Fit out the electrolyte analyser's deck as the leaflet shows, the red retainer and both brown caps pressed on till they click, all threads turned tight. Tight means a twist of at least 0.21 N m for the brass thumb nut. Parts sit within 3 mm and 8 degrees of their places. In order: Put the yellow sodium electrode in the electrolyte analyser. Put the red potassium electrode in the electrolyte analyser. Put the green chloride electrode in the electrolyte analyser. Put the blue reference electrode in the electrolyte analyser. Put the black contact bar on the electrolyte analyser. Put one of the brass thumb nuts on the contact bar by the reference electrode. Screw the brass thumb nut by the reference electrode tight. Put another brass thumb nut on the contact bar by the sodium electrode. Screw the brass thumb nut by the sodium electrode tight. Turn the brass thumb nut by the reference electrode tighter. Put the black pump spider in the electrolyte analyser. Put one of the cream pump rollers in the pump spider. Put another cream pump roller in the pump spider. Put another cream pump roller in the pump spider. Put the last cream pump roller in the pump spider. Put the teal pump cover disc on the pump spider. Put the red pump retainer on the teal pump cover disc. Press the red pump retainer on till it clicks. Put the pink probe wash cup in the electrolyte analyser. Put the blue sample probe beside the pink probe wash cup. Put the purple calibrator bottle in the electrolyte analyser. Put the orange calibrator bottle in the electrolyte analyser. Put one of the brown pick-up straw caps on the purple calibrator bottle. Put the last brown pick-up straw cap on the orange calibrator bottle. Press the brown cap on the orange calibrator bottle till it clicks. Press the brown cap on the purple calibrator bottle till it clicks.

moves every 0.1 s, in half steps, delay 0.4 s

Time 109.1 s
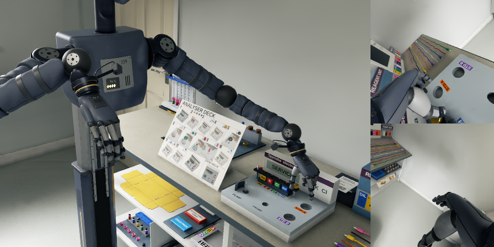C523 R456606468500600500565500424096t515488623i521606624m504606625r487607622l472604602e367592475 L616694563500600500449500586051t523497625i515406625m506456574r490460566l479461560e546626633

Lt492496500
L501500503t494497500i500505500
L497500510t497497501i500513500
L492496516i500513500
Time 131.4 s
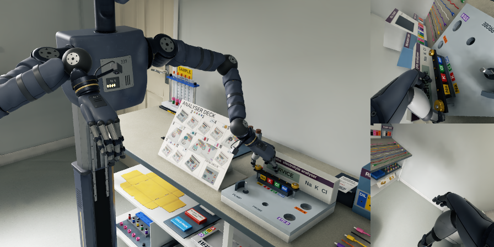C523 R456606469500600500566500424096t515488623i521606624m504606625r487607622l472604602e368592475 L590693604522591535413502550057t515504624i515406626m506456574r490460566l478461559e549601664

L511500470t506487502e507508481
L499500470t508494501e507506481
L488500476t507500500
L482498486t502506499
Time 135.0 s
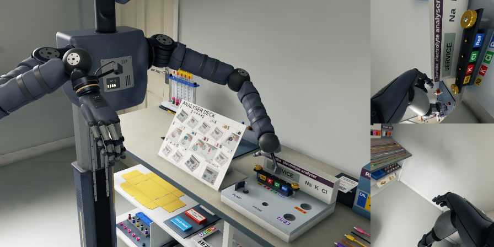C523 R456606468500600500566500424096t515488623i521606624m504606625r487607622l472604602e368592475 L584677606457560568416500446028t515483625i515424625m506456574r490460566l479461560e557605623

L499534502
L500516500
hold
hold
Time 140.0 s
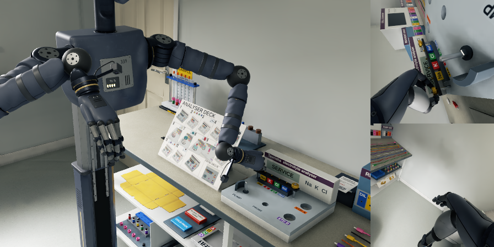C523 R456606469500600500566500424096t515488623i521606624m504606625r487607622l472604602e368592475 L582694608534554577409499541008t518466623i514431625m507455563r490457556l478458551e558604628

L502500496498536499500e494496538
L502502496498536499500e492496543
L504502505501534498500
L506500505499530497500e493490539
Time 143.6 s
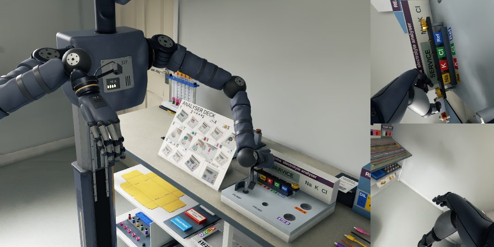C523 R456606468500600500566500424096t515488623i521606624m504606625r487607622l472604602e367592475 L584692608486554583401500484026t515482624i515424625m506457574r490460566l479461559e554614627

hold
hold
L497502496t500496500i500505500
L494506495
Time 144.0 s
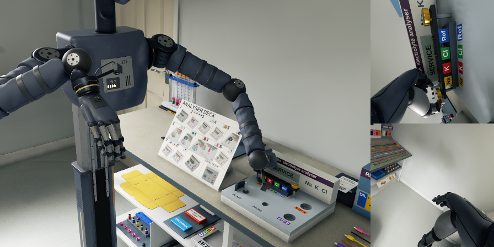C523 R456606468500600500566500424096t515488623i521606624m504606625r487607622l472604602e367592475 L584691608472554580406500467026t515482624i515424625m506457574r490460566l479461559e553615621

L494510495498500499500t500496500i500505500
L498512499t500496500i500506500
L500508500
L500504500t499497500i500506500
L500502500t499496500i500501500
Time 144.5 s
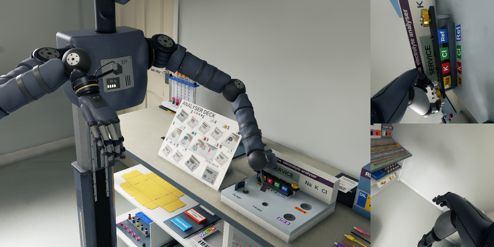C523 R456606468500600500566500424096t515488623i521606624m504606625r487607622l472604602e367592475 L584692608473554580405500467022t515479624i515428625m506457574r490460566l479461559e553616621

hold
Lt500496500
Lt501500500i500504499
Lt502483495i503521494m500500499r500500499l500500499
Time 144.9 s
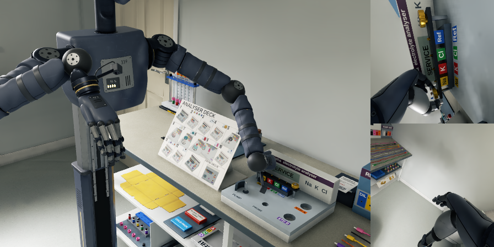C523 R456606468500600500566500424096t515488623i521606624m504606625r487607622l472604602e367592475 L584694607473554579406501467016t515475624i515432626m506457574r490460566l479461559e552617620

Lt504466485i507537483m500500497r500500497l501500497
Lt506455476i510546473
Lm500500497r500500497l501499497
Lm500500497r500500497l501500497
Lt507456476i510545473m500500497l500500498
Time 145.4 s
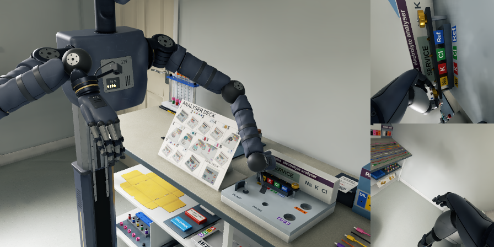C523 R456606468500600500566500424096t515488623i521606624m504606625r487607622l472604602e367592475 L584694607473554579406500467013t515472624i515433626m506457574r490460566l479461559e552617620

L500500500500500500500m500500497r500500497l500500498
L500500500500504500500
L500500500500510500500m500500497r500499497l500499498
L497500501500514500500
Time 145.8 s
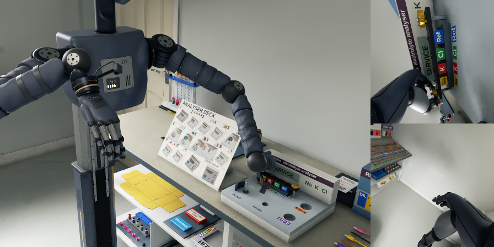C523 R456606468500600500566500424096t515488623i521606624m504606625r487607622l472604602e367592475 L583694607473554579405500467009t515470624i515434625m506457570r490460561l479461555e552617620

L497500501500518500500m500500497l500499498
L497500501500524500500t506458477m500499498r499499499l500499499
L497500501500526500500
L498500499500524500500
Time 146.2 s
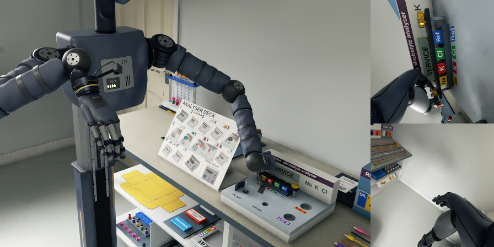C523 R456606468500600500566500424096t515488623i521606624m504606625r487607622l472604602e367592475 L583694607476554580404501471009t515469624i515434625m506457567r491460558l479460553e552616621

L500500500500522500500t504460478i511548472m500499499r500499499l500499499
L503500499500514500500
hold
Lt502462480i511549471r500499500
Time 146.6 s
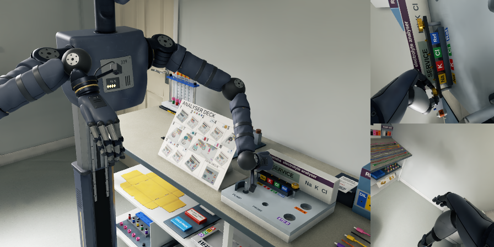C523 R456606468500600500566500424096t515488623i521606624m504606625r487607622l472604602e367592475 L583694608489554583401500487008t517468623i515433625m506456564r490458557l478459551e553615625

hold
L504500500501504498500
L503500499501510498500
L503502499500516500500
L503502499500522500500
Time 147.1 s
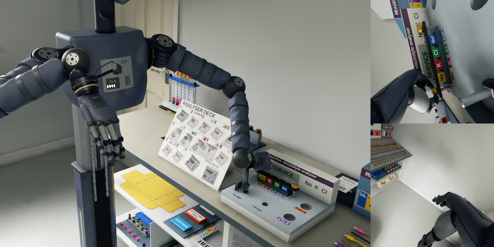C523 R456606468500600500566500424096t515488623i521606624m504606625r487607622l472604602e367592475 L582694608496554584400500496008t517467622i515432625m506455563r490457556l478458551e554614627

L501500498498528499500t501463480i511550470e506486514
L500500500498532499500
L500502500501534498500
L499502506503534499500
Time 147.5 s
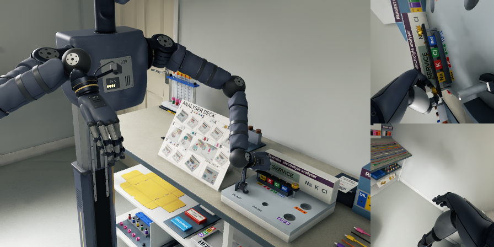C523 R456606468500600500566500424096t515488623i521606624m504606625r487607622l472604602e367592475 L582694608501554584400500501008t518466622i514432625m506455563r490457556l478458551e554614628

L500502509500532500500
R503498504 L502502510500526500500
L503500515501518498500t501464481i509545473
L505500516501510498500
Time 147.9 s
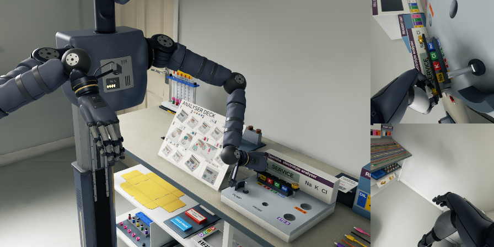C523 R456606468500600500566500424096t515488623i521606624m504606625r487607622l472604602e367592475 L582694607521554582403500525007t517466622i515433625m506455563r490457556l478458551e555612631

hold
L503502504500498500500
L503502504500498500500t500468483i508541477
Lt500471485i507538479l500500501
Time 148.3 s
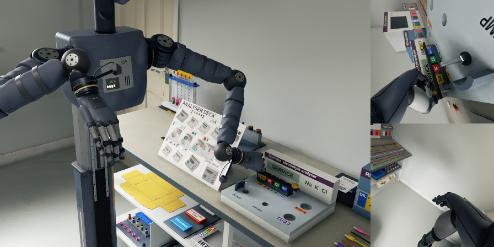C523 R456606468500600500565500424096t515488623i521606624m504606625r487607622l472604602e367592475 L582694606535555576409500541003t517464622i516437624m506455563r490457556l478458551e555610635

Lt503473487i505532485m500500501
R499500502 Lt503477490i505527488r500500501
Lt502482493i504522491m500501502r500501502l501501501
L503502511t501486495i503519492m500500502
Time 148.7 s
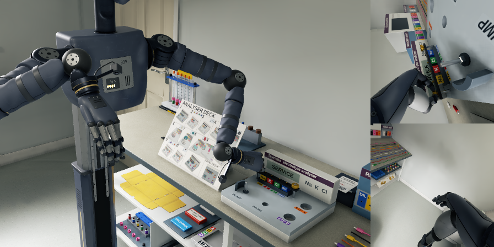C523 R456606468500600500566500424096t515488623i521606624m504606625r487607622l472604602e368592475 L581694605535555576409501542002t516464622i516439624m506455563r490457556l478458551e555610635

L503502511t499494498i499510496m500501504r500502502l501502502
R503498504 Lt496509501i492492501m500500506r500501505l500501503
Lt498520502i495480502m500500506r500501504l501502504
L503494517t499521503i496477503m500500506l500501506
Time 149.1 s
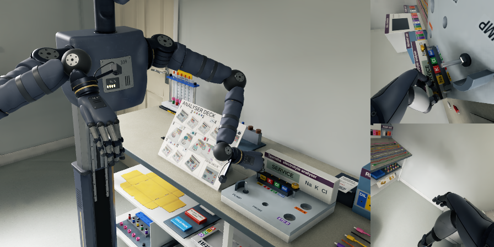C523 R456606468500600500566500425096t515488623i521606624m504606625r487607622l472604602e367592475 L582693605535555576409501541000t519464622i524443624m507455564r490458558l478459552e555610635

L500484509t499516501m500500502r500500502
L501472498t500506500i499495500m500501503r500500502
L514458482t500501500r500500502
L530448468500498500500t500498500i500501500r500500502
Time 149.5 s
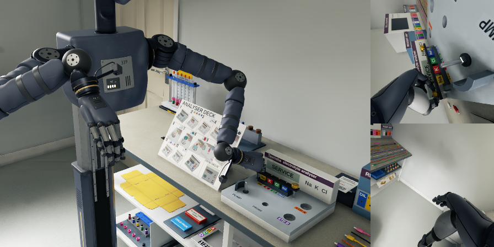C523 R456607468500600500566500424096t515488623i521606624m504606625r487607622l472604602e367592475 L582694605535555576409500542008t516470623i517438624m507456570r490459562l479460555e555610635

L551446448502494501500i500501500
L571450431502492501500t500499500e511482447
L582458418502490501500e508488432
L585466413500490500500e502498416
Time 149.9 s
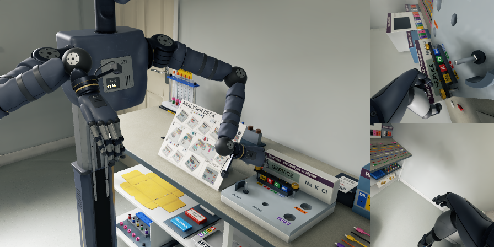C523 R456606469500600500566500425096t515488623i521606624m504606625r487607622l472604602e367592475 L584687604535555576409501541029t515484624i515423625m507457574r490459564l478461560e556607637

L586480411500490500500e494506407
L580498417501492498500e483516397
L556540443
L529574470
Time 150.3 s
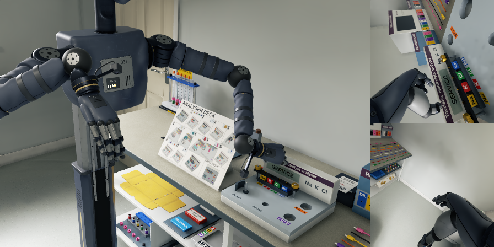C523 R456606469500600500566500424096t515488623i521606624m504606625r487607622l472604602e367592475 L599677589529554579406499535028t515483624i515424625m507457574r490459565l478461560e558603628

L511584492
L502572501
L498550504
L497530501
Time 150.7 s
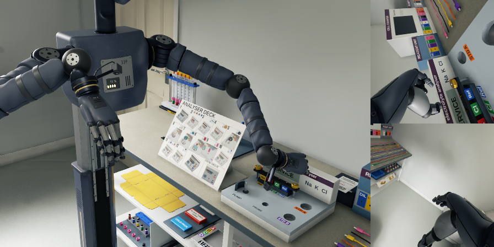C523 R456606468500600500566500424096t515488623i521606624m504606625r487607622l472604602e367592475 L612678575525554581405499530028t515483624i515424625m507457574r490459565l478461560e554607608

L499514502500500500500
hold
hold
L500500500
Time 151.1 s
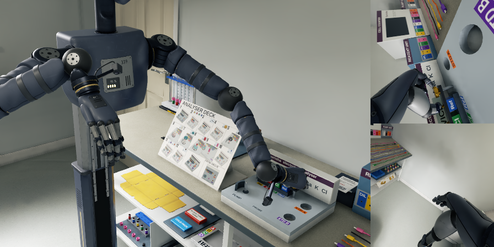C523 R456606468500600500566500424096t515488623i521606624m504606625r487607622l472604602e367592475 L614693574525553581405500530028t515483624i515424625m507457574r490459565l478461560e547617599

hold
Lt500495500i500505500
L496496494498500499500
L497494489i500505500
Lt500496500i500505500
L499500497i500505500
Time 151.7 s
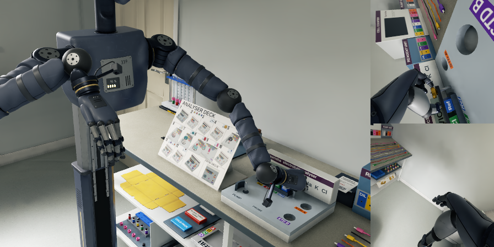C523 R456606468500600500566500424096t515488623i521606624m504606625r487607622l472604602e367592475 L613695574525553581405499530028t515483624i515424625m507457574r490459565l478461560e546618598

Lt500496500i500505500
L500500500t500496500i500506500
Lt500496500i500501500
Lt500496500
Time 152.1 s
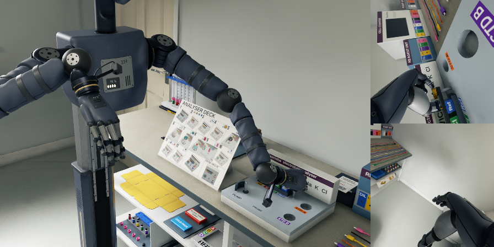C523 R456606468500600500566500424096t515488623i521606624m504606625r487607622l472604602e367592475 L613694573525554580405500530020t515478624i515429625m507457574r490459565l478461560e546618598

Lt500499500i500504499
Lt502481494i504523492m500500498r500500499l501500499
Lt504464484i507539481m500500497r500500497l501500497
Lt506455476i510546472m500500497
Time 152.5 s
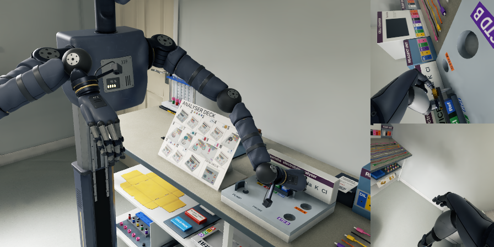C523 R456606468500600500566500424096t515488623i521606624m504606625r487607622l472604602e367592475 L613694573525554580405500530013t515473625i515433626m507457574r490459565l478461560e546618598

Lm500500497r500500497l501500497
Lm500500497r500500497l501499497
L500500500500502500500i510546472m500500497
L500500500500506500500t505458477m500500497r500500497l500500498
L500500500500512500500m500500497l500500498
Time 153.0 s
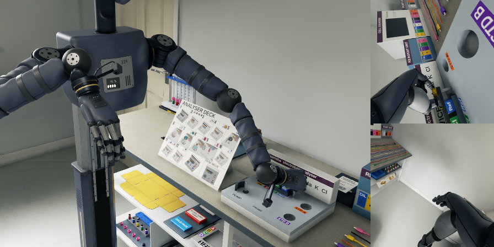C523 R456606468500600500566500424096t515488623i521606624m504606625r487607622l472604602e367592475 L613694573525554580405500530009t516470624i516435625m507457572r490459563l479461557e546618598

L499500502498518499500t505459477m500500497r500499497l500500498
L499500502498524499500
L499500502500528500500m500500497l500499499
L499500502500532500500m500499498r499499499l500499499e522478540
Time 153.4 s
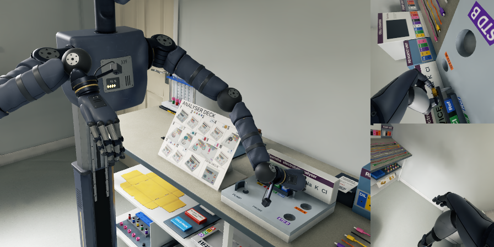C523 R456606468500600500566500424096t515488623i521606624m504606625r487607622l472604602e367592475 L613694573527554580405500533009t516469623i515434625m507456568r490459559l479460554e547618599

L499500502500534500500
L499500502500532500500
L499500502500532500500t504460478i510548471m500499499r500499499l500499499
L499500502500534500500
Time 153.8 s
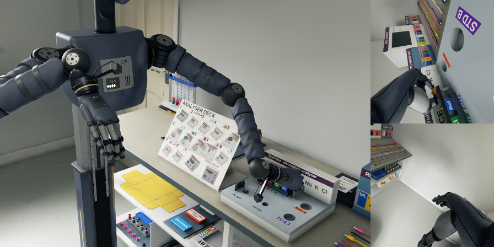C523 R456606469500600500566500425096t515488623i521606624m504606625r487607622l472604602e367592475 L612694573541554573413500549008t516468623i515433625m507456564r491459557l479460552e551615607

L499500502498534499500
L499500502498532499500
L499500502500532500500
L499500502500534500500
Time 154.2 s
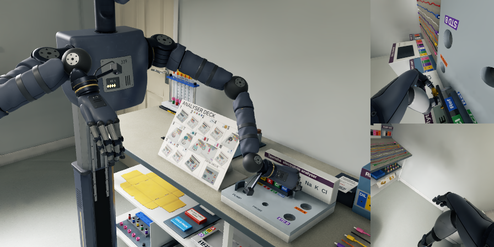C523 R456606469500600500566500425096t515488623i521606624m504606625r487607622l472604602e367592475 L612694573557554562426500568009t516468623i515433625m507455563r490458556l478459551e554611616

L499500502500534500500e507480535
L499500502500534500500
L499500502500534500500
L497500501500530500500
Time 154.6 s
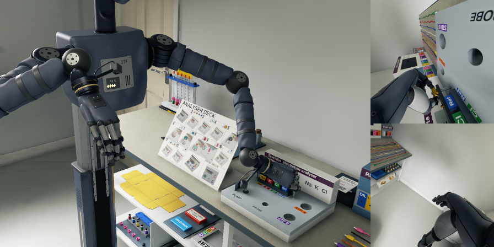C523 R456606469500600500566500424096t515488623i521606624m504606625r487607622l472604602e367592475 L612694574570554547444500583009t516468623i515433625m507455563r490457556l478458551e556608624

L498500499500524500500
L498500499500516500500
hold
hold
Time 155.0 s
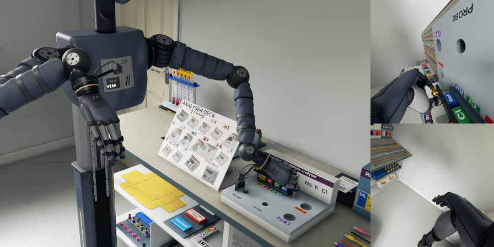C523 R456606469500600500566500424096t515488623i521606624m504606625r487607622l472604602e367592475 L612694574579554530465500594009t516468623i515433625m507455563r490457556l478458551e557605632

L499498497t502471487i507537483
Lt501491497i502512497
Lt500501500i500499500
L499498497t500501500i500497500
